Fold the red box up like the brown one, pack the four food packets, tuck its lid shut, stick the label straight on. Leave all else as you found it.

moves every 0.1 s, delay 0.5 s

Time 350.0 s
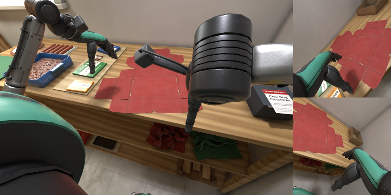C546 R525567301500600499554500584096t515488623i521606624m504606625r487607622l472604602e591514249 L452563361500600501445501416096t515512623i521394624m504394625r487393622l472396602e397569292 E533540

hold
R500496499 L500496499
R500488499e498486496 L500488499e505495502
R500479499e496473493 L500479499e507488502
R499473500501500500500e496467491 L500473499e507481501
R500476499e496471492 L499476499500500500500e505480500
R500481500e497475494 L500480500e504482498
R501489501e498483496 L501490501e504489499
R501497501 Le504498500
R501502500499500500500 L501502501
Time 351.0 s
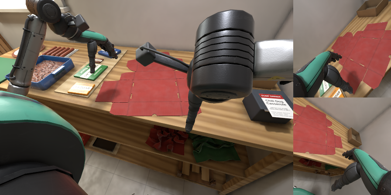C544 R526566303500600500554500584096t515488623i521606624m504606625r487607622l472604602e592512249 L454562363500600501445501416096t515512623i521394624m504394625r487393622l472396602e401571296 E533540

hold
hold
R499498500
E498500
R500499500 E481497
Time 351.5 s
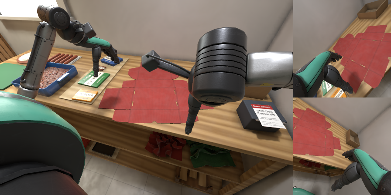C543 R528569305500600499554500584096t515488623i521606624m504606625r487607622l472604602e593513249 L456565366500600501445501416096t515512623i521394624m504394625r487393622l472396602e404575298 E533540

E452493
E418487
E395484
E391483
E408486
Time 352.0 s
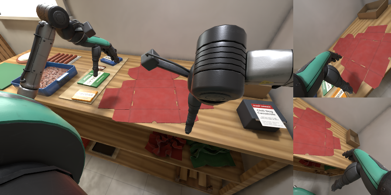C543 R527568306500600499553501585096t515488623i521606624m504606625r487607622l472604602e592513250 L454564365500600501446501416096t515512623i521394624m504394625r487393622l472396602e404574297 E533540

E440491
hold
hold
hold
hold
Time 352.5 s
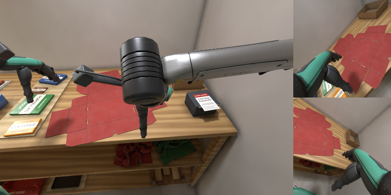C540 R490570309501600499510500599096t515488623i521606624m504606625r487607622l472604602e573514289 L398566330500600501489501401096t515512623i521394624m504394625r487393622l472396602e383576247 E506535

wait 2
B500501500
B503508503
B507519509
B512534515
B516546520
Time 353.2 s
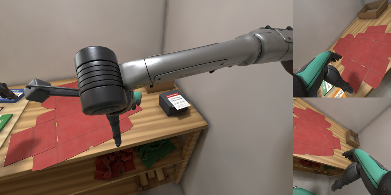C539 R481570308501600500499500600096t515488623i521606624m504606625r487607622l472604602e566514296 L388566319500600501500501400096t515512623i521394624m504394625r487393622l472396602e382576234 E500535

B519555523
B521561526
B522563527
B521562527
B519557525
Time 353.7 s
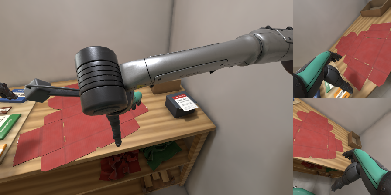C539 R481570308500600500499500600096t515488623i521606624m504606625r487607622l472604602e567514296 L387565319499600501500501400096t515512623i521394624m504394625r487393622l472396602e382576235 E500535

B517550522
B514540517
B510527512
B505514506
hold
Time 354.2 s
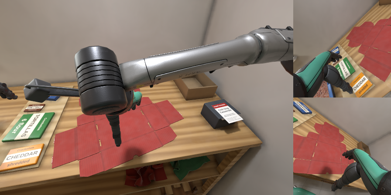C539 R481570308501600499499501600096t515488623i521606624m504606625r487607622l472604602e566514296 L388566319500600501500501400096t515512623i521394624m504394625r487393622l472396602e382576234 E500535

hold
hold
hold
hold
hold
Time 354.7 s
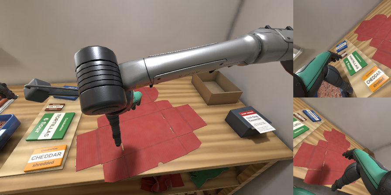C539 R481570308501600499499501600096t515488623i521606624m504606625r487607622l472604602e567514296 L388566319500600501500501400096t515512623i521394624m504394625r487393622l472396602e383576234 E500535

hold
hold
hold
hold
hold
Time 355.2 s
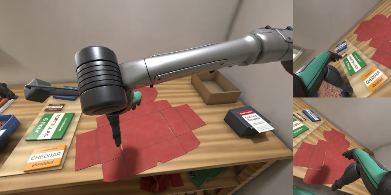C539 R481570308501600499499501600096t515488623i521606624m504606625r487607622l472604602e566514296 L388566319500600501500501400096t515512623i521394624m504394625r487393622l472396602e382576234 E500535

R499501499498500501500
R499503497495500502500
R497506495491500504500e505506501
R495509492487499507500e509509501
R493510489483499510500e512511500
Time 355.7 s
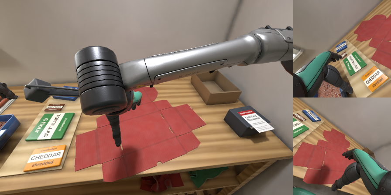C539 R481570308501600500499500600096t515488623i521606624m504606625r487607622l472604602e566514296 L388566319500600501500501400096t515512623i521394624m504394625r487393622l472396602e382576234 E500535

R491509487479500513500e515513500
R488509485476501516500e515517500
R485502485473502520500e519521499
R483497487470504524500e520524498
R482488491469507528500e525525495
